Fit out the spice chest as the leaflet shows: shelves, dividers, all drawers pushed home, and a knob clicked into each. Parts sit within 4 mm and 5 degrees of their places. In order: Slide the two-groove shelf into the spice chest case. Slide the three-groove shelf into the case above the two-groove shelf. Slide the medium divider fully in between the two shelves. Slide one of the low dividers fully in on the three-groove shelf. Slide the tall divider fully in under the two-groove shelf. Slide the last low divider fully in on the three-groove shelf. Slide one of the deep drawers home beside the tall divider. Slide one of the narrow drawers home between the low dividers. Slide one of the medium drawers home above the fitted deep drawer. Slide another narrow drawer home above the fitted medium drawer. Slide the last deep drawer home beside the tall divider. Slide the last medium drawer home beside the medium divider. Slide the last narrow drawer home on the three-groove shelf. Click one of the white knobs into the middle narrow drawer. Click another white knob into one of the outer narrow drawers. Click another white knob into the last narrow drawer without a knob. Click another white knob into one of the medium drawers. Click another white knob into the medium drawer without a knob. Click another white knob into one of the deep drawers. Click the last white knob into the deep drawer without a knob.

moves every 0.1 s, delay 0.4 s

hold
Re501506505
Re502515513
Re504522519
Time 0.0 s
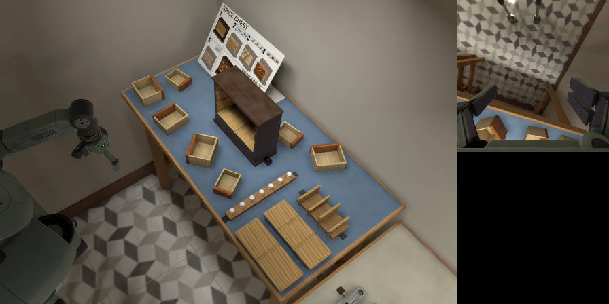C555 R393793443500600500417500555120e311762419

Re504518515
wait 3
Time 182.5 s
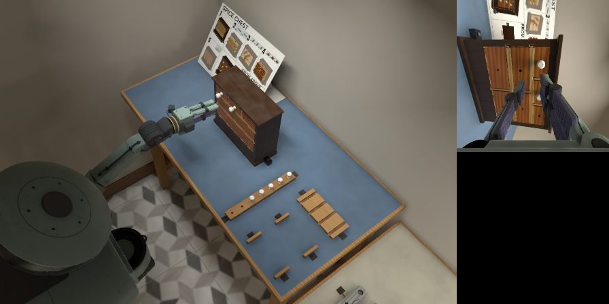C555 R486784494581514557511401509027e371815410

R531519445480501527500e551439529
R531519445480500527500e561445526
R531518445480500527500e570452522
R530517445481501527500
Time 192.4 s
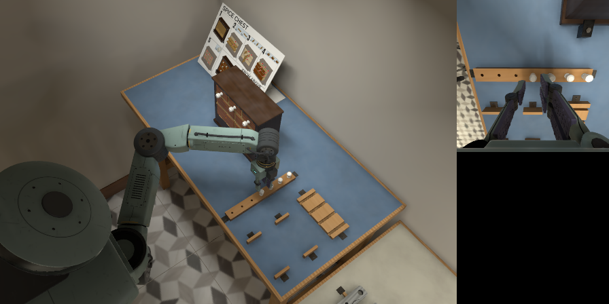C555 R532815431499600500582501558027e442759434

R500508500
R500515500
R500519500
R500518500500500500473
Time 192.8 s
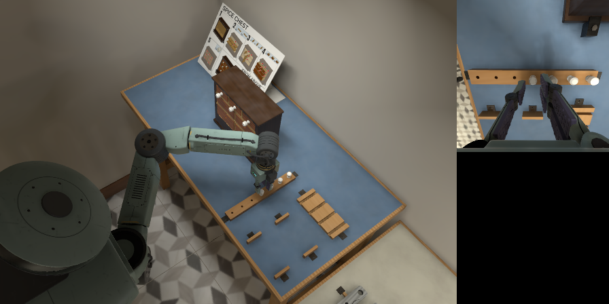C555 R532817431500600500582500558027e442761435

R500512500
hold
hold
hold
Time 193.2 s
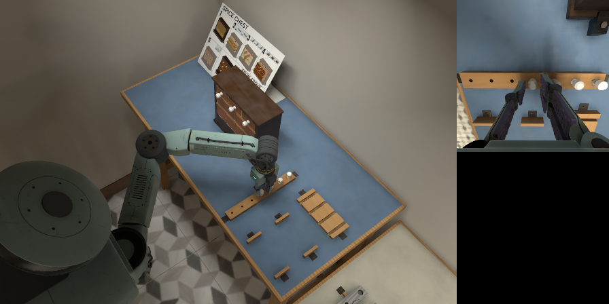C555 R532823431500600500582500558027e442764436

hold
hold
hold
R500498500
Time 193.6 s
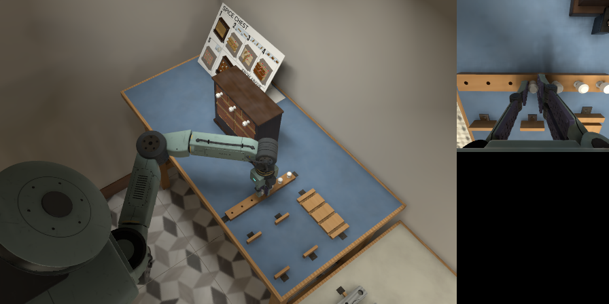C555 R532825431500600500582500558016e442766436

R500487500e499492498
R500476500500500499500e498485496
R498470501502500497500
R494470504504500495500
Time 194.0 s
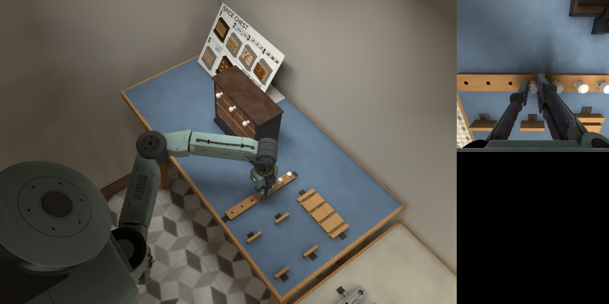C555 R532825431500600500582500558015e442766436

R488479509508500490500
R482487513512500483500
R475489518516500477500e428501496
R471487522518500473500e417508490
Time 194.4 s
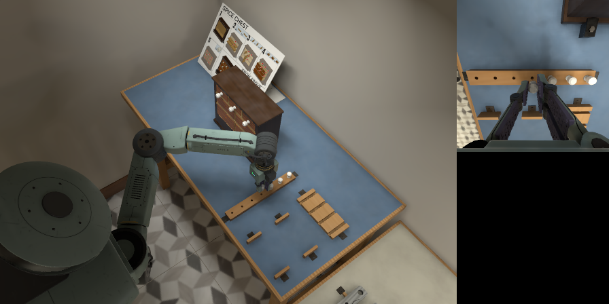C555 R532817432502600501582498558015e440761435

R467486528520500471500e411521483
R465485534520500471500e413538477
R465485541519500473500e421546471
R466487545518500476500e435553468
